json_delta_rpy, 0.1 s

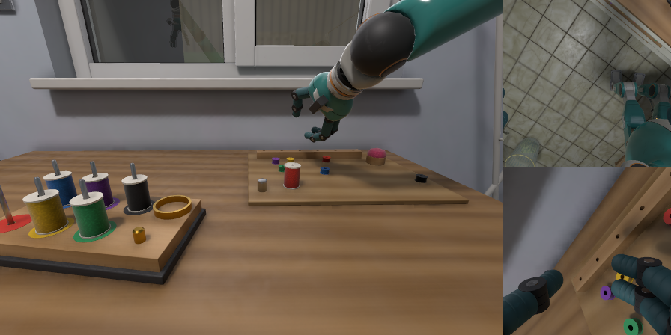R 533 -442 120, 79 -31 -54, -62 -32 -72, 39, tips 0 -28 145, 12 28 146, -12 28 147. L 369 379 480, 0 0 -100, 0 -100 0, 126, tips 0 75 145, 12 -74 147, -12 -74 147. Base. Head -34 20. Camera 174 -52 196, 78 -53 -34, -56 -83 0

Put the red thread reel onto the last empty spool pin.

{"right": {"position": {"x": -0.8, "y": 3.5, "z": -0.4}, "rotation": {"roll": 2.0, "pitch": 1.1, "yaw": -3.0}}}
